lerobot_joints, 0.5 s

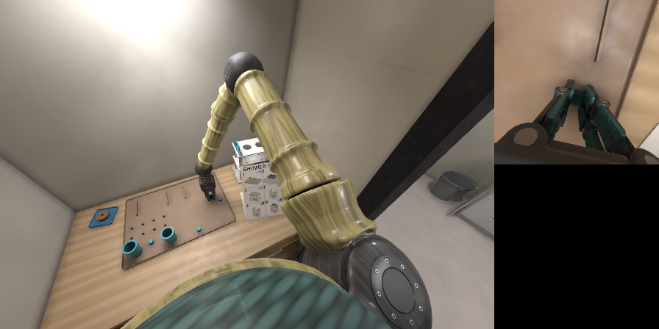R joints 113 15 15 100 -56 -24 64, 717 -214 28, 0 0 -100, -30 -95 0, 18. Torso joints 774. Base. Head -36 43. Camera 118 -49 828, 59 -42 -68, -58 -81 0
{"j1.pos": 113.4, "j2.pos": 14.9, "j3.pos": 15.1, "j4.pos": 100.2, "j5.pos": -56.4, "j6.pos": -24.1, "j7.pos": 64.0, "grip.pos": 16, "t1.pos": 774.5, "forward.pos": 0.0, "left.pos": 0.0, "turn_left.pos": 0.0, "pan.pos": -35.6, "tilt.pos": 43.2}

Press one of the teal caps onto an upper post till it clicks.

{"j1.pos": 123.2, "j2.pos": 18.7, "j3.pos": 17.6, "j4.pos": 105.4, "j5.pos": -54.6, "j6.pos": -31.1, "j7.pos": 62.1, "grip.pos": 0, "t1.pos": 774.9, "forward.pos": 0.0, "left.pos": 0.0, "turn_left.pos": 0.0, "pan.pos": -35.5, "tilt.pos": 43.1}
